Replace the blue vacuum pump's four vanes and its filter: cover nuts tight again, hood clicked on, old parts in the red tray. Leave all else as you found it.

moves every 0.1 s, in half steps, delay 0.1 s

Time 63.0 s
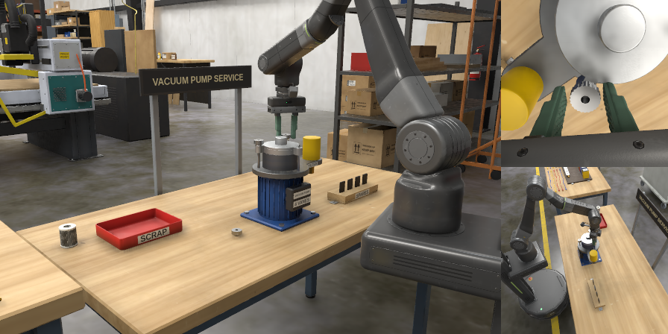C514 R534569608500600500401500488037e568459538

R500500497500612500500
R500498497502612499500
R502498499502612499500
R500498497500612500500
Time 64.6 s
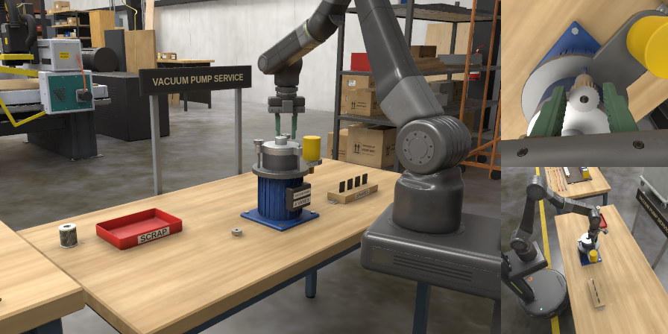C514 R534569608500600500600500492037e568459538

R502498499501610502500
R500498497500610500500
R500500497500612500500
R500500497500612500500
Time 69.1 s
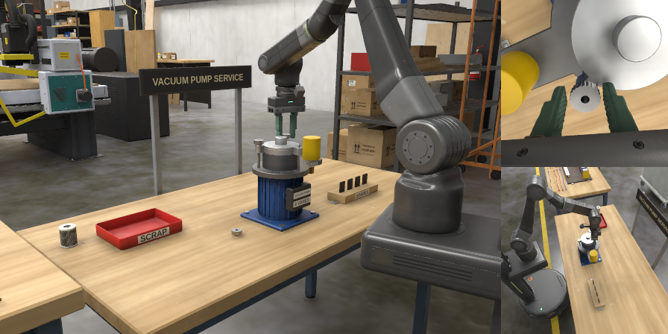C514 R534569608500600500408500460037e568459538

R500498497500610500500
R500498497500612500500
R500498497500612500500
R502498499500612500500
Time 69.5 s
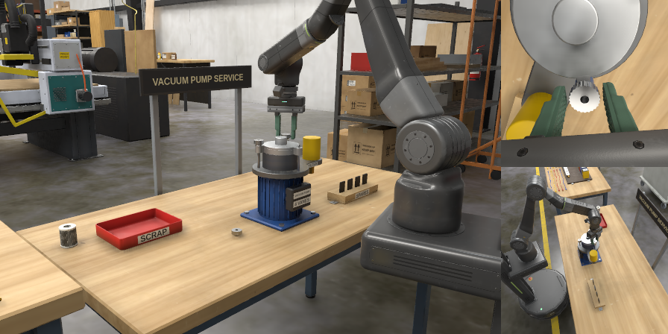C514 R533569608500600500408500539037e568459538

R502498499500612500500
R500498497500612500500
R500498497500612500500
R502498496499610498500
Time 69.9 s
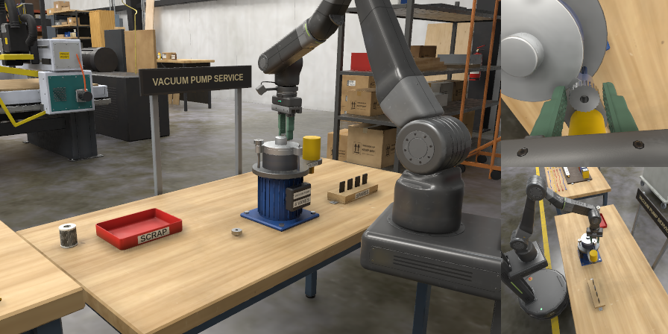C514 R533569608500600500468500595037e568459538

R503498498499610498500
R502500499500612500500
R500498497502612499500
R500498497502612499500
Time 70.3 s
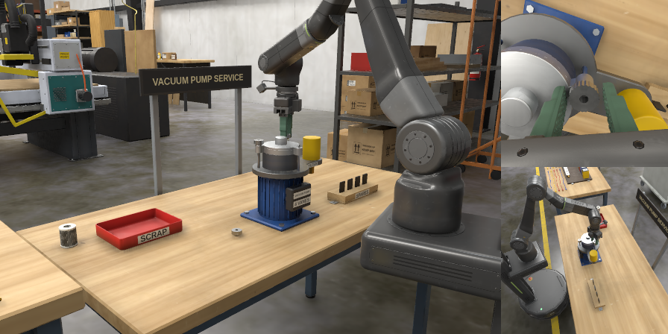C514 R534569608500600499548501588037e568459539

R500498497500612500500
R502498499500612500500
R502498499500612500500
R500498497501612502500
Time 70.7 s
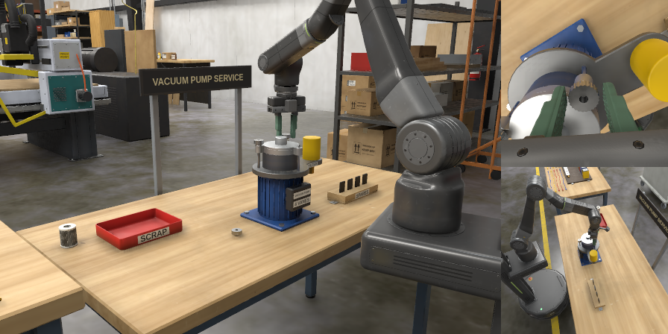C514 R534569608500600500597500523037e568459538

R500498497501612502500
R500498497500610500500
R500500497500610500500
R500500497500612500500
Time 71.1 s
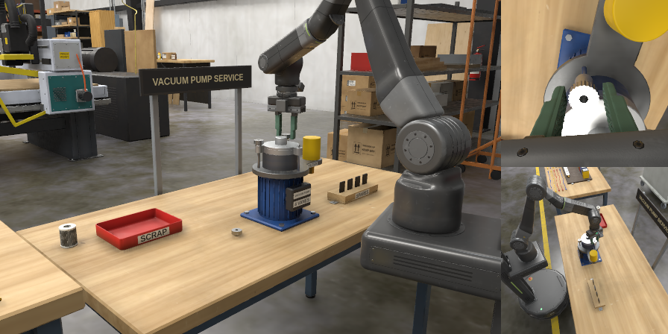C514 R534569608500600500582500443037e568459538

R502498499500612500500
R502498499500604500482
R500498497500564500500
R500498497500512500500
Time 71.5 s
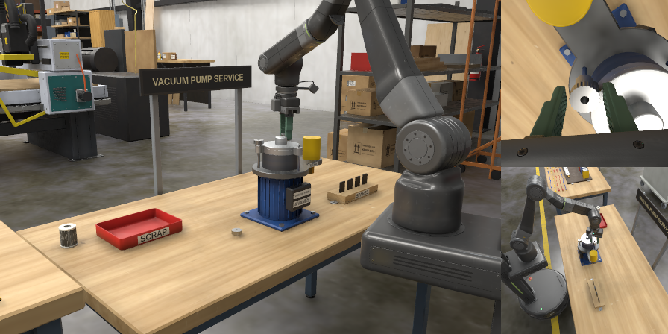C514 R534569608500600500519500402037e568459538

R500498497502454499500
R502498499500412500500
R500498497500392500500
R500498497501388502500
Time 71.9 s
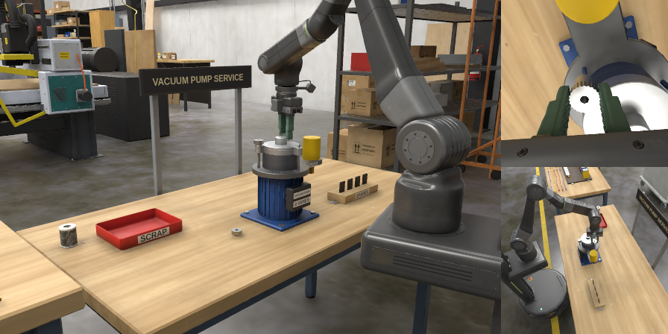C514 R534569608500600500557500418028e568459538

R500498497500388500500
R500498497500390500500
R502498496500390500500
R502498496500388500500
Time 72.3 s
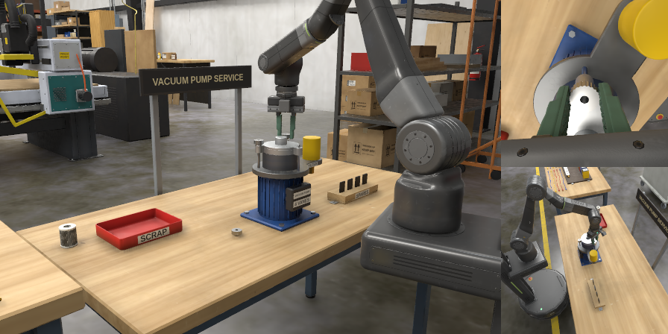C514 R533569608500600500599500487028e568459538

R502498496500388500500
R502498496500388500500
R502498496500388500500
R502498496500388500500
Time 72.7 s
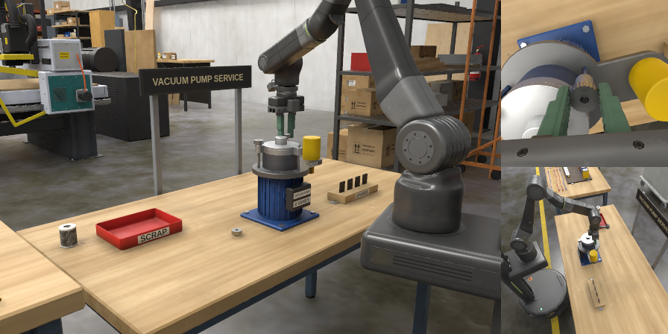C514 R533569608500600500576500565028e568459538

R502498496500390500500
R502498496500390500500
R503498498499388498500
R503498498499388498500
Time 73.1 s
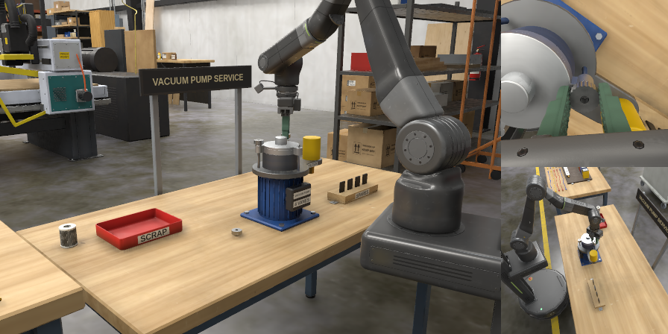C514 R533569608500600500504500600028e568459538

R503498498500388500500
R503498498500388500500
R503498498500390500500
R503498498500390500500
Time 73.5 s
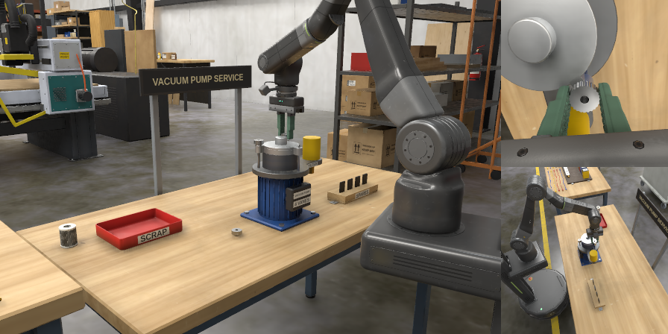C514 R533569608500600500428500570028e568459538

R503498498500388500500
R502498499500388500500
R502498499500388500500
R502498499500396500510
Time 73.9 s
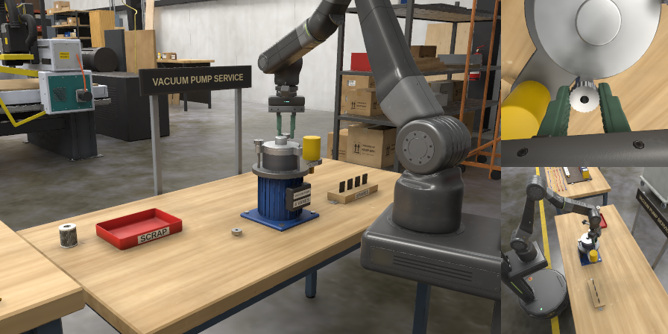C514 R533569608500600500400500494028e568459538

R502498499500436500509
R502498499500476500500
hold
hold
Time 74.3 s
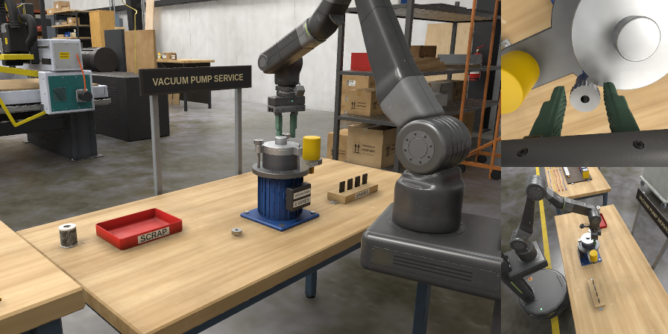C514 R534569608500600500410500455038e568459538

hold
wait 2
R500498497500546500500
R500498497500594500500
R500498497500610500500
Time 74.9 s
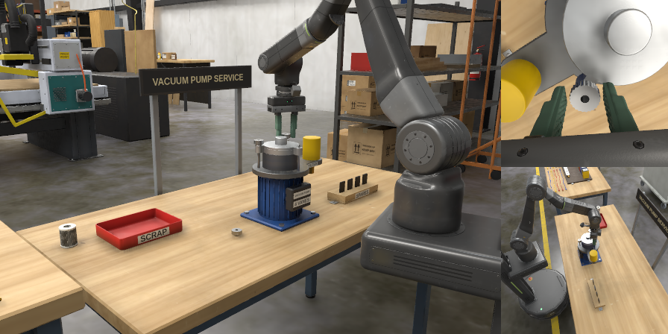C514 R534569608500600500403500478037e568459538

R500500497502612499500
R502500499502612499500
R502498496500612500500
R502498496500612500500
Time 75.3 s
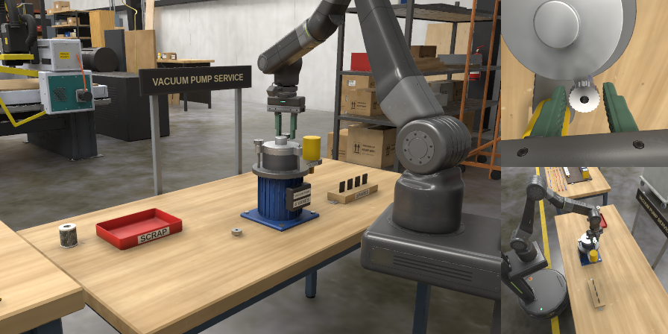C514 R534569608500600500418500557037e568459538

R500498497500612500500
R502500499500610500500
R502498499500610500500
R500498497500612500500
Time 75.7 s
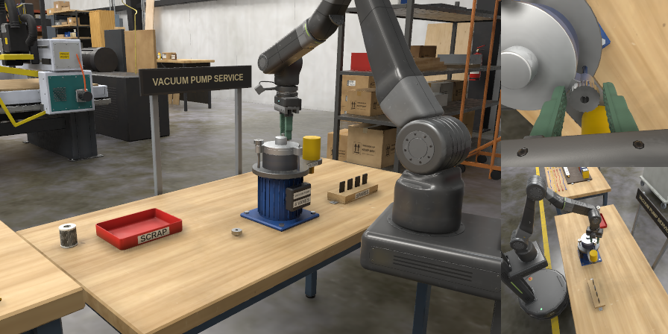C514 R534569608500600500487500599037e568459538

R500498497500612500500
R500498497500612500500
R502498499500612500500
R502498499500612500500
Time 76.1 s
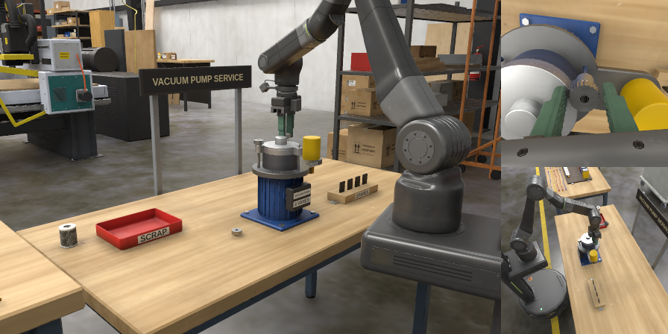C514 R534569608500600499565501576037e568459538

R500500497500612500500
R500500497502612499500
R500498497502612499500
R500498497500612500500
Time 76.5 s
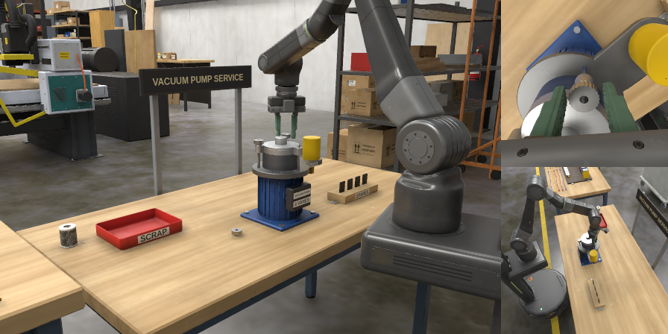C514 R534569608500600500600500502037e568459538

R502498499501610502500
R502500499501610502500
R500498497500612500500
R500498497500612500500
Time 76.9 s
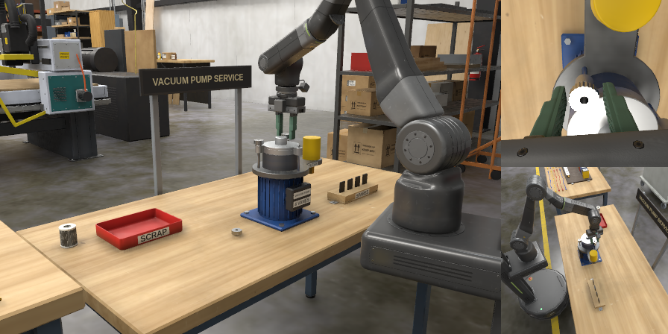C514 R534569608500600500569500428037e568459538

R500498497500604500482
R502498499500564500500
R502498499500512500500
R500500497500454500500
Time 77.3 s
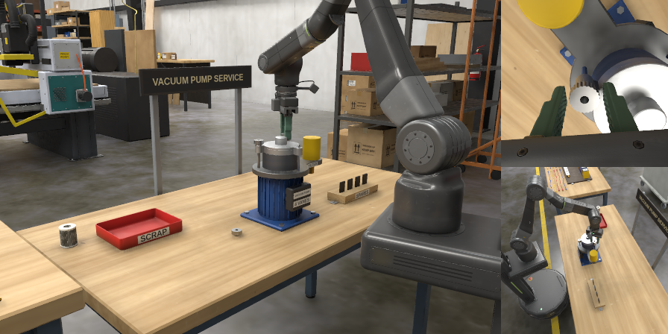C514 R534569608500600500517500401029e568459538

R500500497500412500500
R500498497500392500500
R500498497500388500500
R500498497500388500500
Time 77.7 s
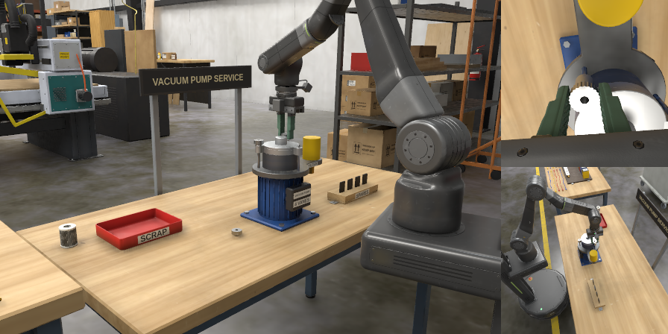C514 R534569608500600500573500432029e568459538

R500498497500388500500
R502498496500388500500
R502498496498390501500
R502498496498390501500
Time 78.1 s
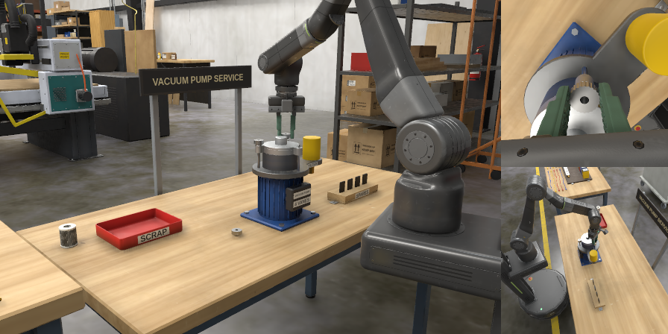C514 R533569608500600500600500508029e568459538

R502498496500388500500
R502498496500388500500
R502498496500388500500
R502498496500388500500
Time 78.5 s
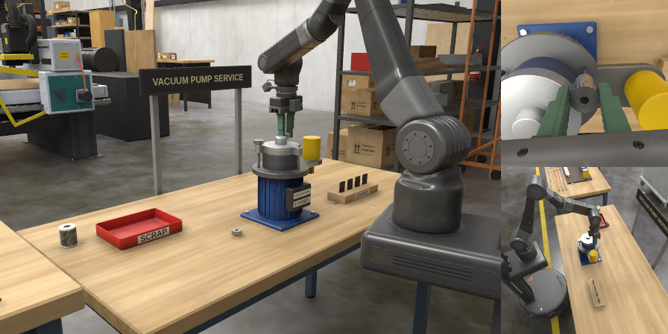C514 R533569608500600500561500579029e568459538

R502498496500390500500
R503498498500390500500
R503498498499388498500
R503498498499388498500
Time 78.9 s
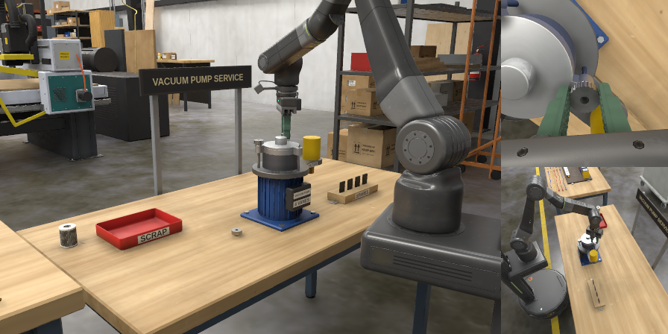C514 R533569608500600500483500598029e568459538

R503498498500388500500
R503498498500390500500
R503498498499390498500
R503498498499388498500
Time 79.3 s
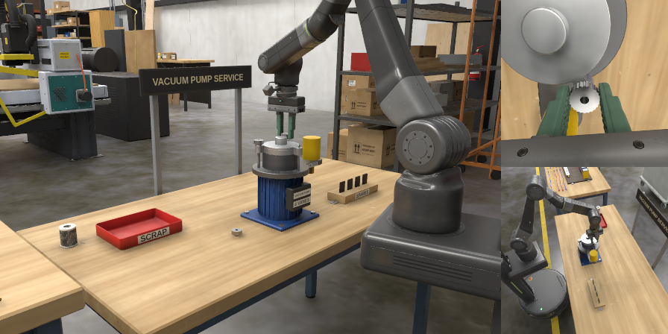C514 R533569608500600500416500554029e568459538

R502498499500388500500
R502498499500388500500
R502498499500396500510
R502498499500436500508
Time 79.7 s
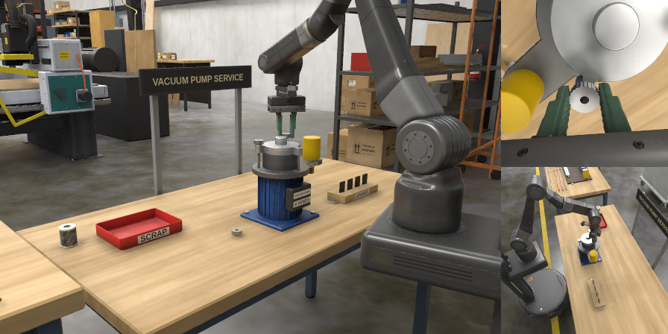C514 R533569608500600500403500474029e568459538

R502498499500476500500
hold
hold
hold
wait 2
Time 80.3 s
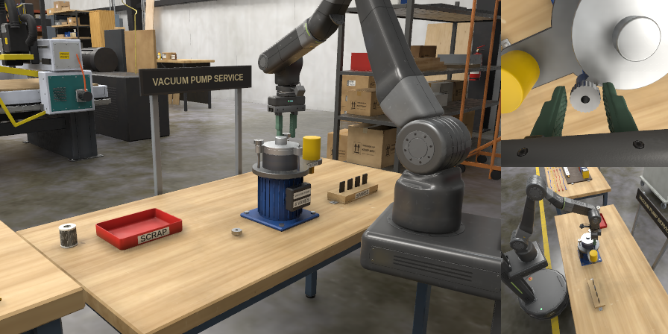C514 R534569608500600500410500456037e568459538

R500500497500546500500
R500500497500594500500
R500498497500610500500
R500498497502612499500
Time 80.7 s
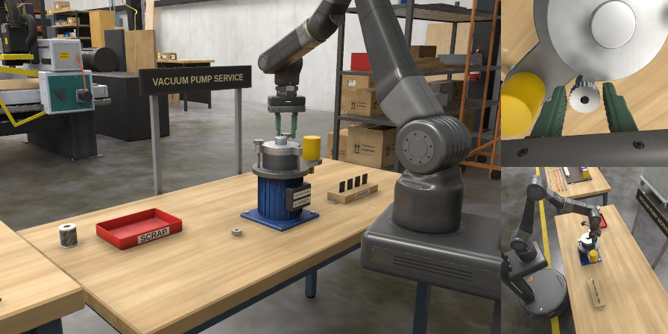C514 R534569608500600500400500498037e568459538

R502498499502612499500
R500498497500612500500
R500498497500612500500
R502500499500612500500
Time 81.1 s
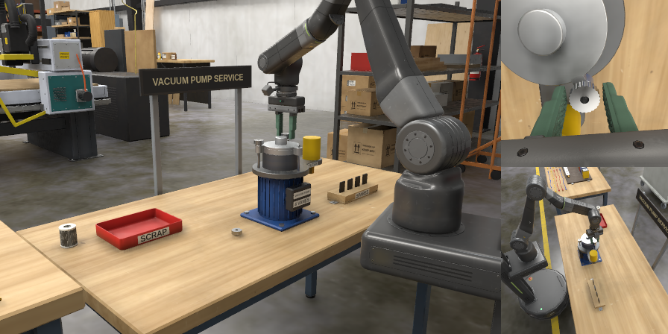C514 R533569608500600500432500573037e568459538

R502500499500612500500
R500498497500612500500
R500498497500610500500
R500498497500610500500
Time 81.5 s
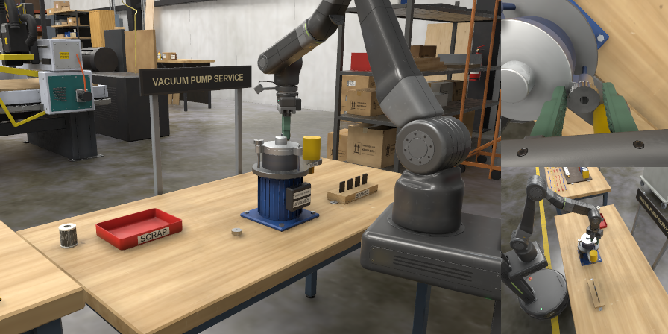C514 R533569608500600500509500600037e568459538

R502498499500612500500
R500498497500612500500
R502498496500612500500
R500498497500612500500
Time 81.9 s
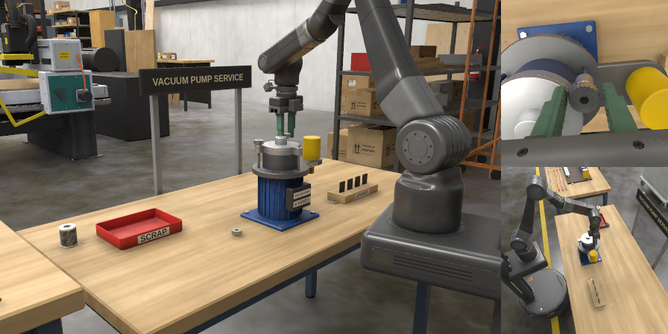C514 R533569608500600499580500561037e568459538

R502500499500612500500
R502500499500612500500
R502498499502612499500
R500498497502610499500
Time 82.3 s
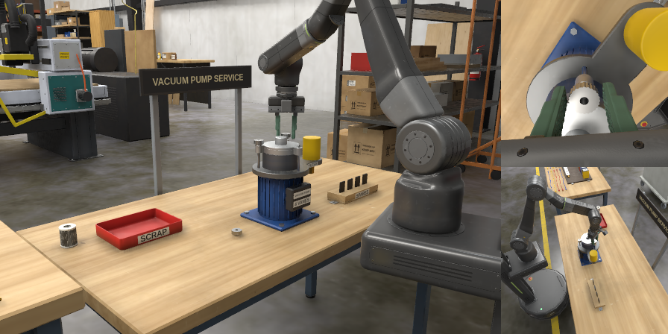C514 R534569608500600500598500481037e568459539

R500498497501610502500
R500498497501612502500
R503498498500612500500
R500500497500604500482
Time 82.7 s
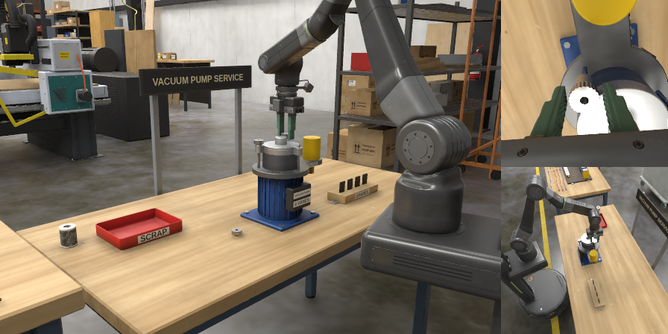C514 R534569608500600500552500415037e568459538

R500500497500564500500
R500498497500512500500
R502498499500454500500
R502496499500412500500
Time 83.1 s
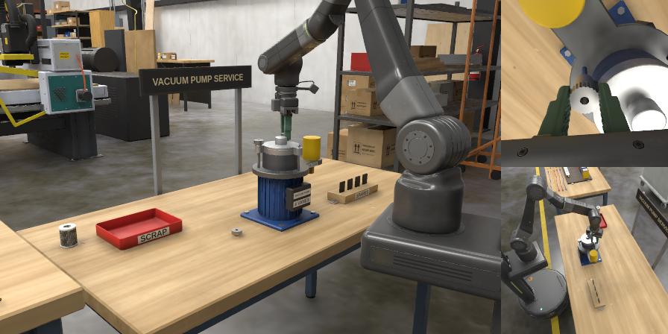C514 R533569608500600500523500403027e568459538

R502496499500392500500
R500496497500388500500
R500496497500388500500
R500496497500388500500
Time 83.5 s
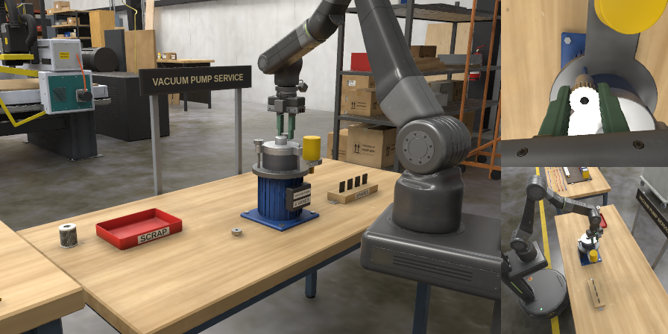C514 R533569608500600500586500448027e568459538

R500496497500388500500
R502494496500390500500
R502494496500390500500
R502494496500388500500
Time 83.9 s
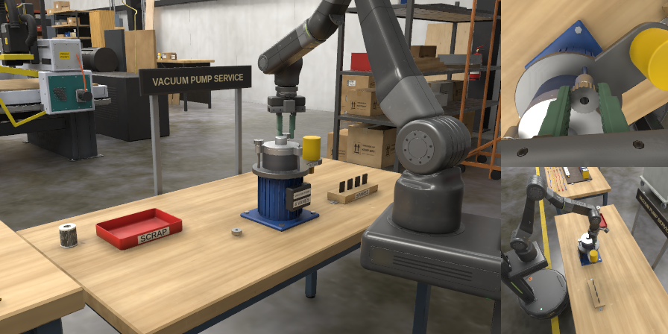C514 R533569608500600500596500528027e568459538

R502494496500388500500
R502494496500388500500
R502494496500388500500
R503494498500390500500
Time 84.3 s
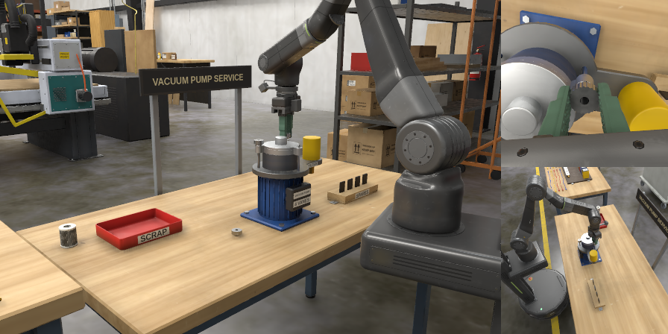C514 R533569608500600500543500590027e568459538

R503492498499390498500
R503492498499388498500
R502492496500388500500
R502492496500388500500
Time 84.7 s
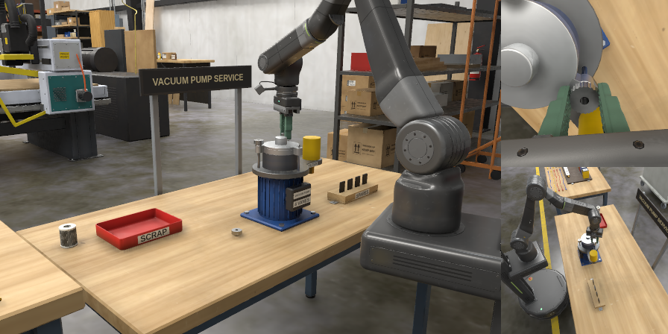C514 R533569608500600500463500593027e568459538

R502492496499388498500
R503492498500388500500
R503490498500388500500
R503490498500390500500
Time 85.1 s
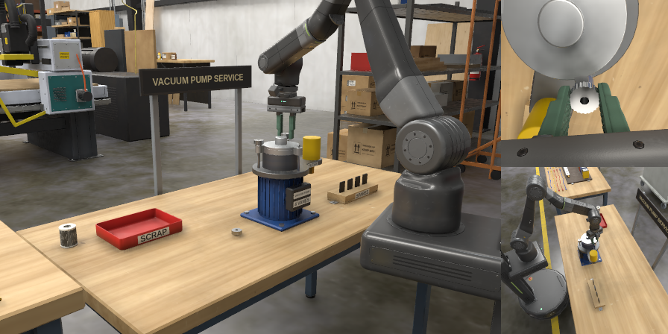C514 R534569608500600500406500534027e568459538

R500494497500390500500
R499500498500396500500
R499500498500434500500
R500498497500476500500
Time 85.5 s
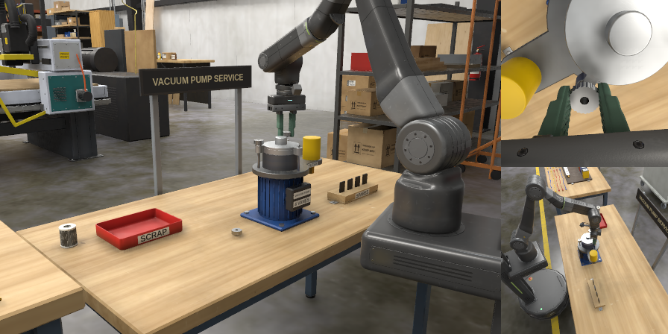C514 R534568608500600500409500460027e568459538

hold
hold
R501476494500506500500
R498452487500512500500
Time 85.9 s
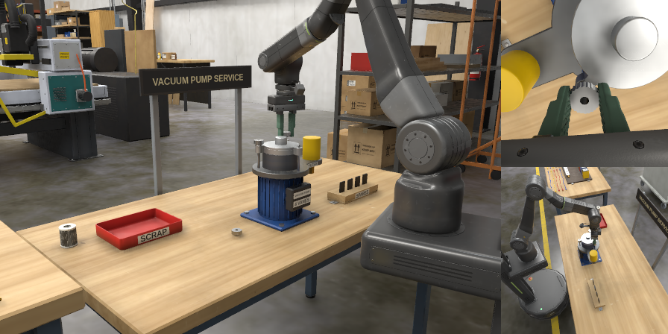C514 R534568607500600500410500456027e568459538

R487446462500524500500
R475454436500538500500
R467474415502550499500
R464494405500556500500
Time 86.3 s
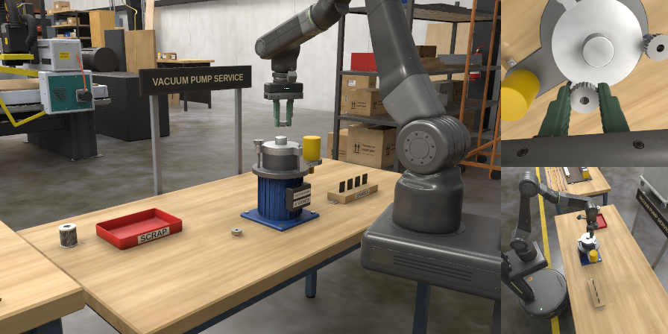C514 R530557598500600500403500477027e571454530

R463512403500562500500
R464526405500568500500
R464540407498572501500
R467548412498574501500
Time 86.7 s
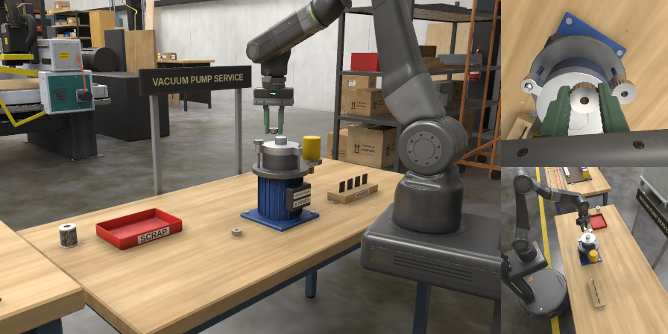C514 R521561577501600501403500524027e571451519

R469558418500574500500
R471566424500576500500
R475576432498576501500
R478582439498576501500
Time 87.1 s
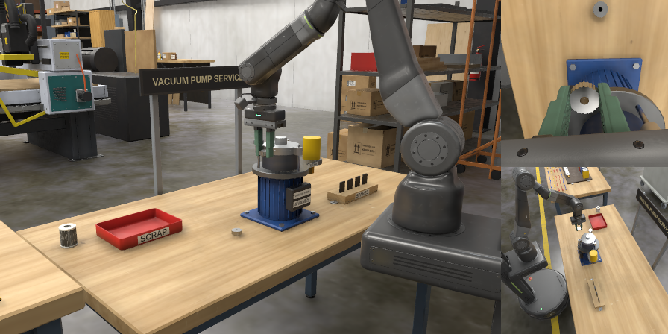C514 R514575560501600500431500572027e565452515

R481586447501576502500
R484590455501574502500
R487596462500570500500
R490598470498566501500
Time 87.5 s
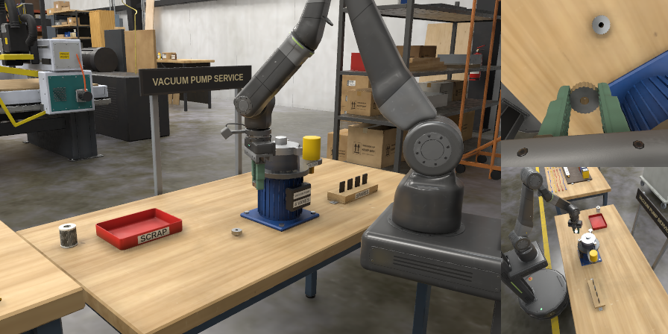C514 R510595550500600500480500598027e552458515

R493600478498560501500
R497598485500554500500
R497582490500542500500
R499560496501528502500
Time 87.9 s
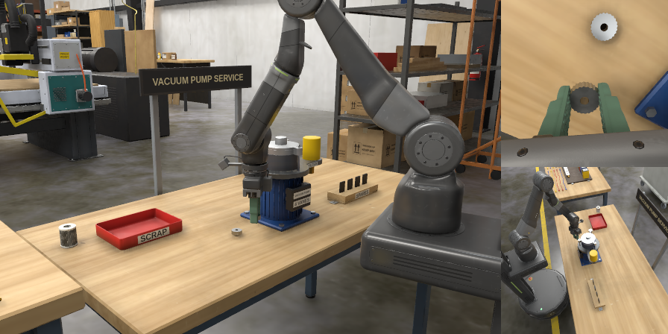C514 R508617545501600499522500597027e535471519

R502542499501516502500
R502534499500508500500
R500528500500504500500
R503524500500502500519
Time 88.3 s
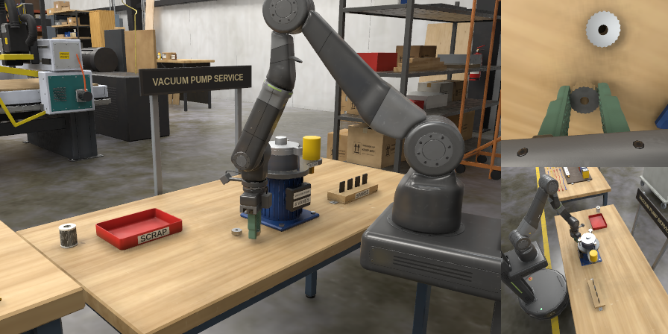C514 R508626545500600500533500594027e527479521

R503512500
hold
R502498499
hold
